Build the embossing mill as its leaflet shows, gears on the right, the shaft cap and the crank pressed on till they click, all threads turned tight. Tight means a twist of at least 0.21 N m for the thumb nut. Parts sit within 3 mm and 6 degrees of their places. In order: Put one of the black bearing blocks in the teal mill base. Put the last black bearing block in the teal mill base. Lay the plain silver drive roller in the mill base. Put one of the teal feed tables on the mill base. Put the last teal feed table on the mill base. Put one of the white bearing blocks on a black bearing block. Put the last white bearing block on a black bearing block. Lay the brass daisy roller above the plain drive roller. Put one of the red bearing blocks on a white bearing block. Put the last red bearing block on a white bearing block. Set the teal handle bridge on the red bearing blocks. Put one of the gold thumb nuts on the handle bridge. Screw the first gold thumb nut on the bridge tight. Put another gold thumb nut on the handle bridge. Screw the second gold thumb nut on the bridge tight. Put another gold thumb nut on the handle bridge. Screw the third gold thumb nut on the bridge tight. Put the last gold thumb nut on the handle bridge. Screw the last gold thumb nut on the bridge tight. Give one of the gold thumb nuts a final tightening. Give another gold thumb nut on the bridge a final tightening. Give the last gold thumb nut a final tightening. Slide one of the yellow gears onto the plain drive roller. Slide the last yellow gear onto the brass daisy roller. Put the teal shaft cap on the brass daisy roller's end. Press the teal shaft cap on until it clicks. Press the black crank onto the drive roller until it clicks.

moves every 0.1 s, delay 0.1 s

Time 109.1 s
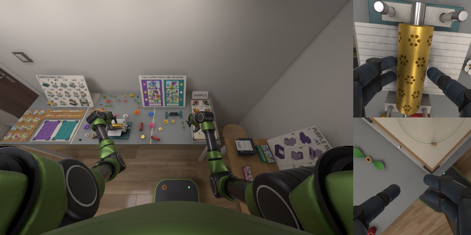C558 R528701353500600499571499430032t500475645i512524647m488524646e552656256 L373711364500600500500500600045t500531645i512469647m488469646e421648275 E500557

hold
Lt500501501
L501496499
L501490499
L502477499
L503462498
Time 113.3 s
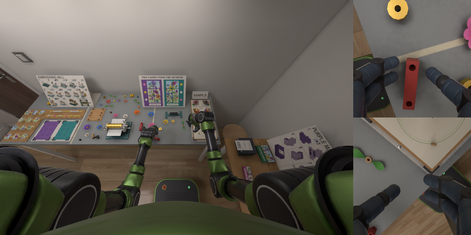C558 R528701353500600499571499430032t500475645i512524647m488524646e551656256 L448728347480598508537500593036t500527645i512474647m488474646e443657242 E500557

hold
hold
Lt500496500i500504500m500504500
Lt500495500i500505500
Lt500495500m500504500
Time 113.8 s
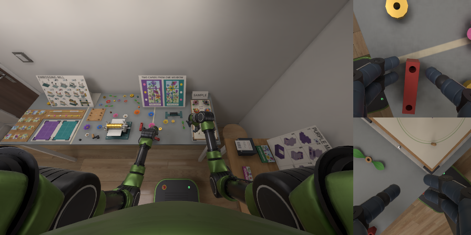C558 R528701353500600499571499430032t500475645i512524647m488524646e551656256 L448728347480598508537500593030t500524645i512478647m488477646e443657242 E500557

Lt500495500i500505500m500504500
Lt500495500i500505500m500504500
Lt500495500i500505500m500504500
Lt500495500i500505500m500504500
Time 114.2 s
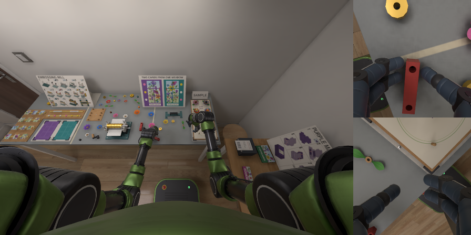C558 R528701353500600499571499430032t500475645i512524647m488524646e551656256 L448728347480598508537500593021t500519645i512482647m488481646e443657242 E500557

Lt500495500i500505500m500504500
Lt500495500i500505500m500504500
Lt500501500i500500499m500504500
Lt500497499i500503499m500501500
